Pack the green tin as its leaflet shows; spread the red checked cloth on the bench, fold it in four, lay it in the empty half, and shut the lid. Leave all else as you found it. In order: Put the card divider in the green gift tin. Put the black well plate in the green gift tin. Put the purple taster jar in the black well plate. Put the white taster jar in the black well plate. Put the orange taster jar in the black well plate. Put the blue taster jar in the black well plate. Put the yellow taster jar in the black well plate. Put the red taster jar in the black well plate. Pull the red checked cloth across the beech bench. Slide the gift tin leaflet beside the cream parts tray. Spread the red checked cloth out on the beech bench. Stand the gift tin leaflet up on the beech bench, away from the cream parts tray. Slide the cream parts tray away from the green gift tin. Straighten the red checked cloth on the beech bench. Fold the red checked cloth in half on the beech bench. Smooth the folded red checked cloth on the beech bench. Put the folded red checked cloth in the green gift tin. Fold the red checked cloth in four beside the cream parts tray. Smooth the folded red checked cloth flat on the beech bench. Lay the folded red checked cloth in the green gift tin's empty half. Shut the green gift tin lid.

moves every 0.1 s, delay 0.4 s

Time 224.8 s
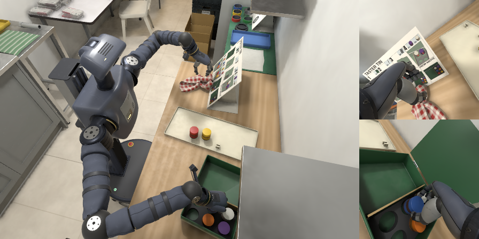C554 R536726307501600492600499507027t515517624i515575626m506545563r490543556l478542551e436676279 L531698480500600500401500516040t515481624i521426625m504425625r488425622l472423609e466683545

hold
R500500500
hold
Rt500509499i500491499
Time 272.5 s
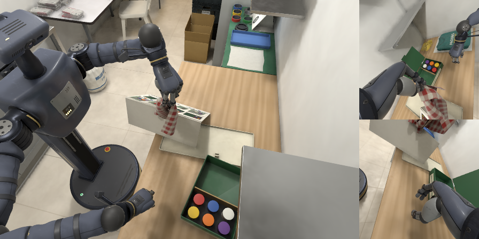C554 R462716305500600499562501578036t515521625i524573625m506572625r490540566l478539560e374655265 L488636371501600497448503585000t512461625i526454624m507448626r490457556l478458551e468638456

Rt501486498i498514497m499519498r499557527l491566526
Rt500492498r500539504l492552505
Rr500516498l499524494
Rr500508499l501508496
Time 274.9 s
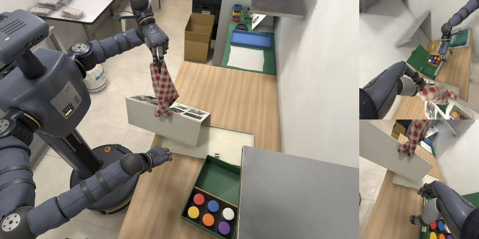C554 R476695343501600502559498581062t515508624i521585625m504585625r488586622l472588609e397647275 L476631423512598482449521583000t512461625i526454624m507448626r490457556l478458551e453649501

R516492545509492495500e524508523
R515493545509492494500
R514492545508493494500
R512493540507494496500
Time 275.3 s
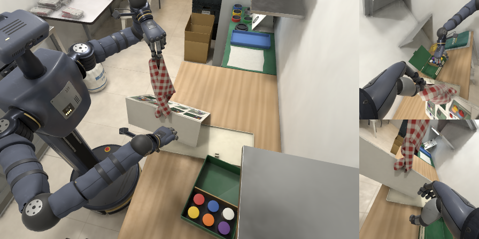C554 R482690363506599511552487585062t515508624i521585625m504585625r488586622l472588609e408647283 L474632430513597478449526582000t512461625i526454624m507448626r490457556l478458551e445653511

R510494530506495497500
R506497518504497498500
R502499507
R500499501501500499500
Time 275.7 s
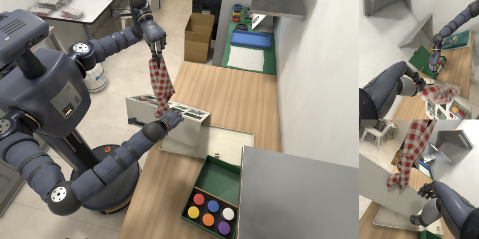C554 R489686383511596524541473587062t515508624i521585625m504585625r488586622l472588609e418651293 L474632430514597478449526582000t512461625i526454624m507448626r490457556l478458551e444652511

hold
hold
R503505508
R506510517e508502513
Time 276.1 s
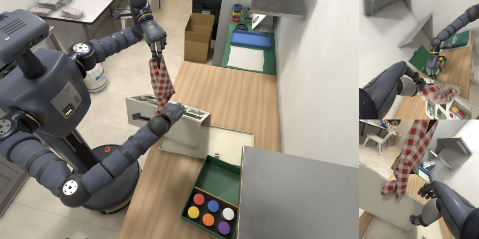C554 R491685390512595529537469588062t515508624i521585625m504585625r488586622l472588609e422654299 L475632430514597478449526582000t512461625i526454624m507448626r490457556l478458551e444652511

R507514524e511501518
R509515526 Le499499501
R508517525
R506517521
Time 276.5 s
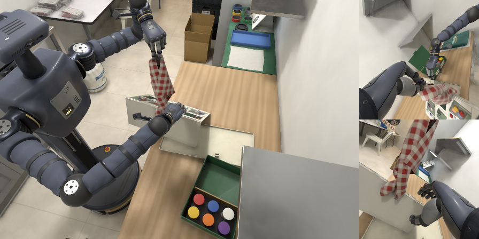C554 R492686392512595530537468587062t515508624i521585625m504585625r488586622l472588609e423654300 L474632430514597478449526582000t512461625i526454624m507448626r490457556l478458551e444652511

R504518514
R503517508
R502517505
R502517505
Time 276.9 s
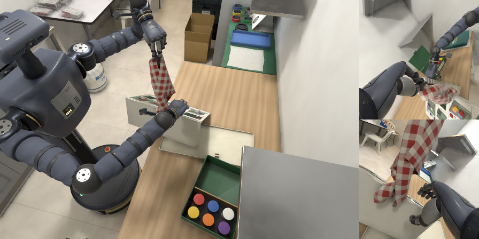C554 R496693403512595529537468587062t515508624i521585625m504585625r488586622l472588609e428656309 L475632430514597478449526582000t512461625i526454624m507448626r490457556l478458551e444652511

R502516505
R502513505
R501508502
hold
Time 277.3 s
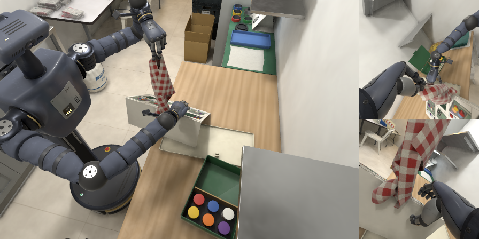C554 R497701406512595529537468587062t515508624i521585625m504585625r488586622l472588609e429660313 L474632430514597478449526582000t512461625i526454624m507448626r490457556l478458551e444652511

hold
hold
Rt500505500i500495500m500496500r500496500l500495500
Rt500506500i500494500m500495500r500495500l500494500
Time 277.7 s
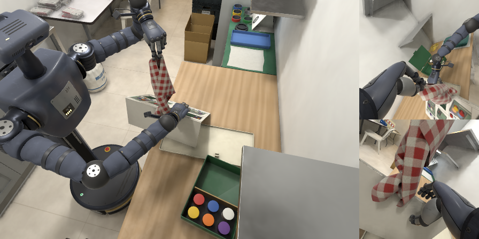C554 R498705408512595530537468587062t515508624i521585625m504585625r488586622l472588609e429664316 L475632430514597478449526582000t512461625i526454624m507448626r490457556l478458551e444652511

Rm500495500r500495500l500494500
Rt500504500i500495500m500495500r500495500l500494500
Rt500504500i500495500m500495500r500495500l500494500
Rt500504500i500495500m500495500r500495500l500494500
Rt500504500i500496500m500495500r500495500l500494500
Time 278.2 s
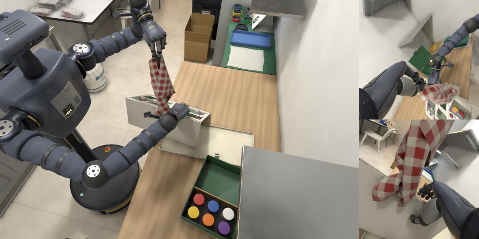C554 R498705408512595530537468587055t515512624i521581625m504582625r488583622l473583609e429664316 L474632430514597478449526582000t512461625i526454624m507448626r490457556l478458551e444652511

Rt500504500i500496500m500495500r500494500l500494500
Rt500499500i501500500m499500500r500495500l500498500
Rt500506500i500498500m500499500
Rt500507499
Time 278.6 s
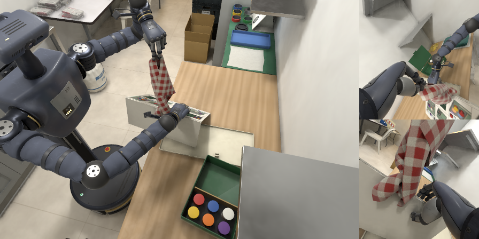C554 R498705408512595530537468587044t515517624i521576625m504576625r488577622l472576609e429664316 L474632430514597478449526582000t512461625i526454624m507448626r490457556l478458551e444652511

Rt500508499i500496500m500497500l500499500
Rt500508499i500495499m500496499r500498499l500498500
hold
hold
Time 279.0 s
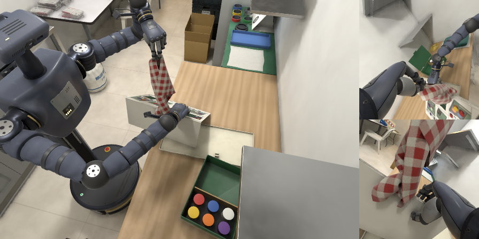C554 R498705408512595530537468587042t515518624i521575625m504575625r488572622l472572609e429664316 L474632430514597478449526582000t512461625i526454624m507448626r490457556l478458551e444652511

Rr500499500
Rt501508499
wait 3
L500496501
L499492502
L499490502
L499489502
L499489502
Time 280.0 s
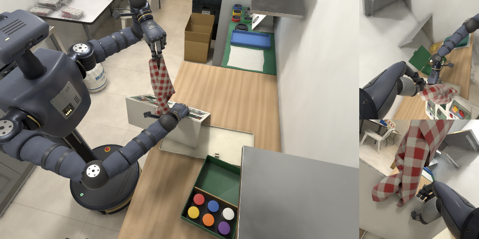C554 R498705408512595530537468587039t515519624i521573625m504574625r487572622l472570609e429664316 L474632430514597478449526582000t512461625i526454624m507448626r490457556l478458551e444652511

L499489503
L499489503
L499488503
L499488503
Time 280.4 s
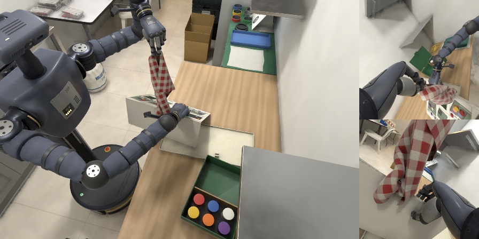C554 R498705408512595530537468587039t515519624i521573625m504574625r487572622l472570609e429664316 L474627431514597478449526582000t512461625i526454624m507448626r490457556l478458551e446650510

L499489502
L500490502
L500492502
L500495501
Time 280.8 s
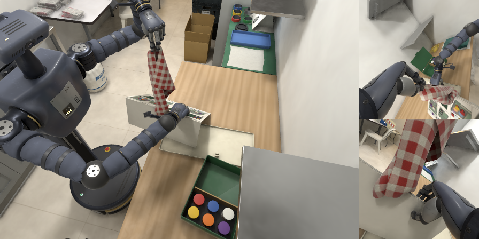C554 R497705408512595530537468587039t515519624i521573625m504574625r487572622l472570609e429664316 L474623433514597478449526582000t512461625i526454624m507448626r490457556l478458551e447648508

hold
hold
hold
hold
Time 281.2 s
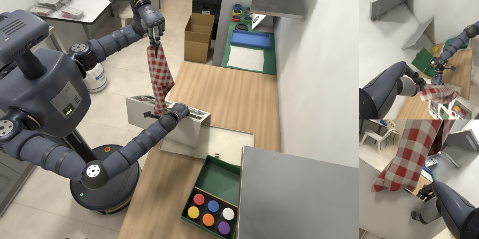C554 R498705408512595530537468587039t515519624i521573625m504574625r487572622l472570609e429664316 L474619434514597478449526582000t512461625i526454624m507448626r490457556l478458551e448646507

hold
hold
hold
hold
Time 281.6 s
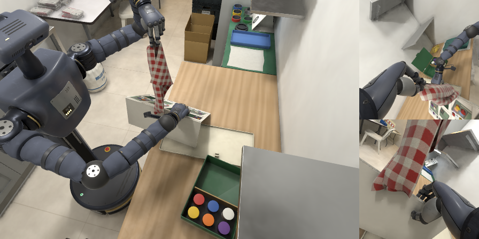C554 R497705408512595530537468587039t515519624i521573625m504574625r487572622l472570609e429664316 L474619434514597478449526582000t512461625i526454624m507448626r490457556l478458551e448645506

hold
hold
hold
hold
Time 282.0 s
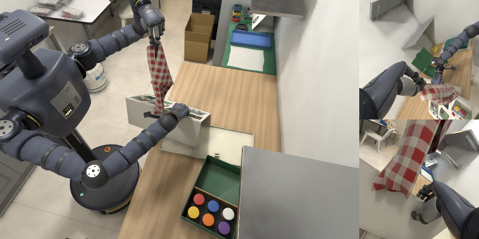C554 R497705408512595530537468587039t515519624i521573625m504574625r487572622l472570609e429664316 L474619434514597478449526582000t512461625i526454624m507448626r490457556l478458551e448645506

hold
hold
hold
L500497500
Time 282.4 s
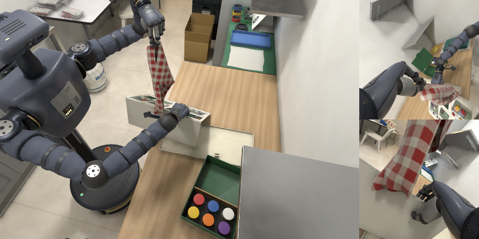C554 R497705408512595530537468587039t515519624i521573625m504574625r487572622l472570609e429664316 L474619434514597478449526582000t512461625i526454624m507448626r490457556l478458551e448645506

L499494501
L499492502
L500492502
L500492502
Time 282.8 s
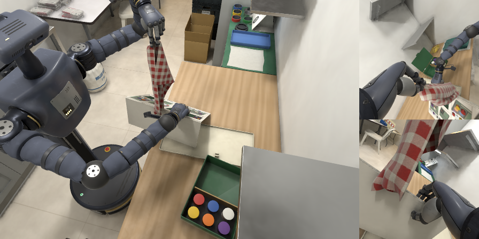C554 R497705408512595530537468587039t515519624i521573625m504574625r487572622l472570609e429664316 L474619434514597478449526582000t512461625i526454624m507448626r490457556l478458551e448645506

L499492502
L499492501
L500491501
L500492502
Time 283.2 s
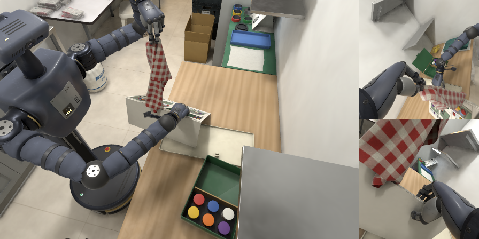C554 R497705408512595530537468587039t515519624i521573625m504574625r487572622l472570609e429664316 L473615435514597478449526582000t512461625i526454624m507448626r490457556l478458551e449644505

L499492502
L499493502e499493500
L500494501e497494503
L500496501
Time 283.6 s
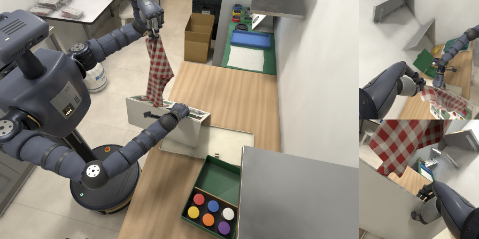C554 R498705408512595530537468587039t515519624i521573625m504574625r487572622l472570609e429664316 L473612435514597478449526582000t512461625i526454624m507448626r490457556l478458551e450641504

hold
hold
hold
hold
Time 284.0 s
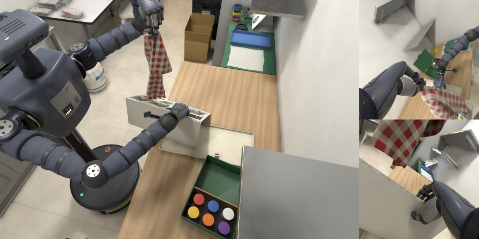C554 R497705408512595530537468587039t515519624i521573625m504574625r487572622l472570609e429664316 L473609436514597478449526582000t512461625i526454624m507448626r490457556l478458551e450639504

hold
hold
hold
hold
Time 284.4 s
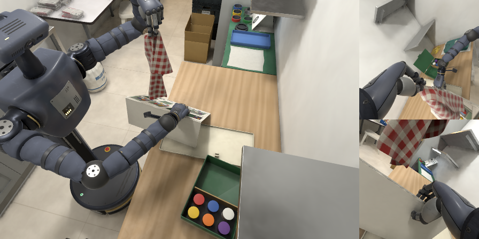C554 R497705408512595530537468587039t515519624i521573625m504574625r487572622l472570609e429664316 L473609436514597478449526582000t512461625i526454624m507448626r490457556l478458551e450638504

hold
hold
hold
hold
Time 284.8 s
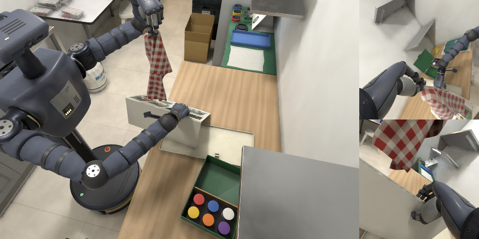C554 R497705408512595530537468587039t515519624i521573625m504574625r487572622l472570609e429664316 L473609436514597478449526582000t512461625i526454624m507448626r490457556l478458551e450638504

hold
hold
hold
hold
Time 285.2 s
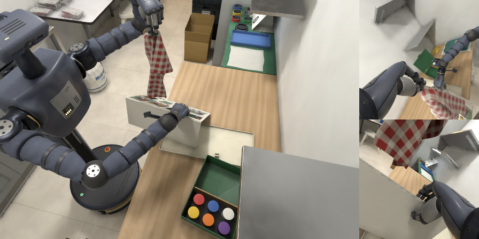C554 R497705408512595530537468587039t515519624i521573625m504574625r487572622l472570609e429664316 L473609436514597478449526582000t512461625i526454624m507448626r490457556l478458551e450638504

hold
hold
hold
hold
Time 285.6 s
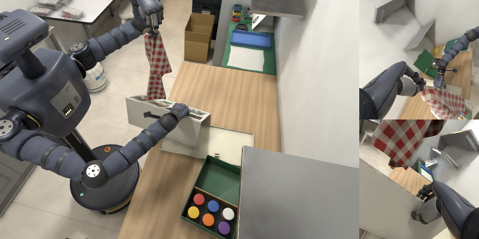C554 R497705408512595530537468587039t515519624i521573625m504574625r487572622l472570609e429664316 L473609436514597478449526582000t512461625i526454624m507448626r490457556l478458551e450638504

hold
hold
hold
hold
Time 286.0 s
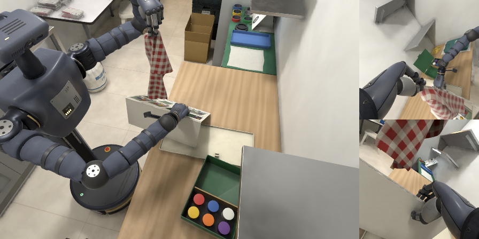C554 R497705408512595530537468587039t515519624i521573625m504574625r487572622l472570609e429664316 L473609436514597478449526582000t512461625i526454624m507448626r490457556l478458551e450638504

hold
hold
hold
hold
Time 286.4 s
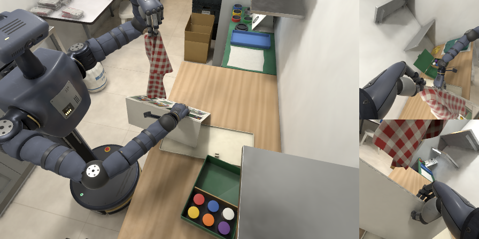C554 R497705408512595530537468587039t515519624i521573625m504574625r487572622l472570609e429664316 L473609436514597478449526582000t512461625i526454624m507448626r490457556l478458551e450638504

hold
hold
hold
hold
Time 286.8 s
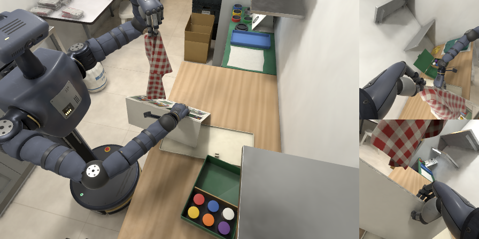C554 R497705408512595530537468587039t515519624i521573625m504574625r487572622l472570609e429664316 L473609436514597478449526582000t512461625i526454624m507448626r490457556l478458551e450638504

hold
hold
hold
hold
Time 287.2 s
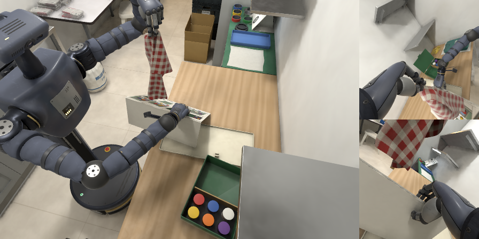C554 R497705408512595530537468587039t515519624i521573625m504574625r487572622l472570609e429664316 L473609436514597478449526582000t512461625i526454624m507448626r490457556l478458551e450638504

hold
hold
hold
hold
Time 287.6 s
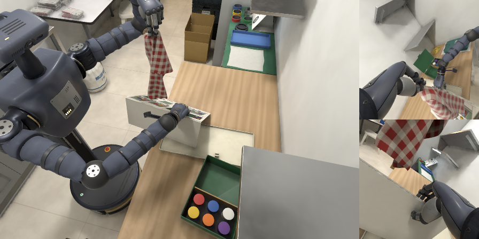C554 R497705408512595530537468587039t515519624i521573625m504574625r487572622l472570609e429664316 L473609436514597478449526582000t512461625i526454624m507448626r490457556l478458551e450638504

hold
hold
hold
R504500500
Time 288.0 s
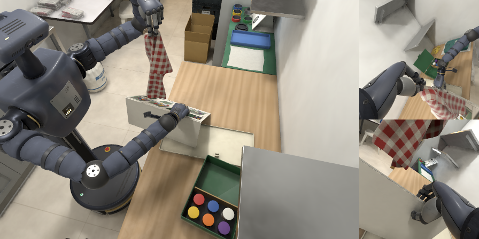C554 R497705408512595530537468587039t515519624i521573625m504574625r487572622l472570609e429664316 L473609436514597478449526582000t512461625i526454624m507448626r490457556l478458551e450638504

R509499499
R513499498500500500500
R515499499
R517500498
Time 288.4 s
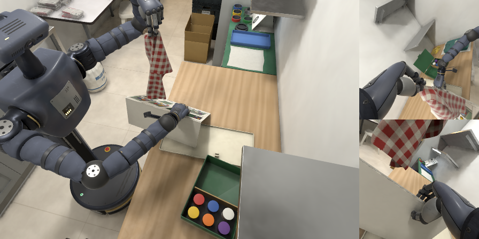C554 R498705408512595530537468587039t515519624i521573625m504574625r487572622l472570609e429664316 L473609436514597478449526582000t512461625i526454624m507448626r490457556l478458551e450638504

R517500498
R517500498
R517500499
R517500498
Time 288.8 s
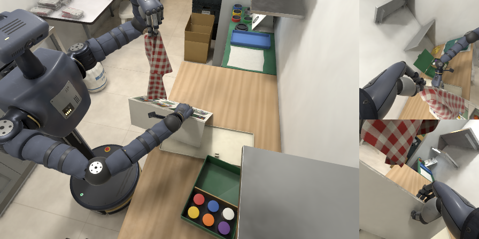C554 R503705407512595529536468588038t516520624i521573625m504573625r487572622l472570609e430665319 L473609436514597478449526582000t512461625i526454624m507448626r490457556l478458551e450638504

R517500498e505493517
R517500498t500507499i499497500m500497500r501498500l500499500e506490519
R517499498e506491522
R515500498i500496500m500497500r500499500l500498500e504496523
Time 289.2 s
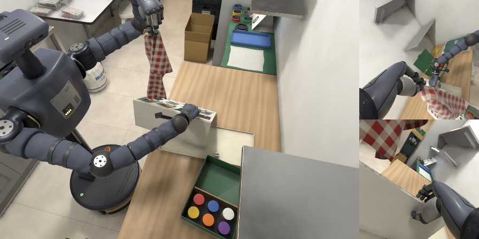C554 R510705406512595530536468588037t516521624i521572625m504573625r487572622l472570609e432666326 L473609436514597478449526582000t512461625i526454624m507448626r490457556l478458551e450638504

R513500499t500506499m500496499r499499500
R507501499l500498500
Rt500506499r500498499
Ri500497500
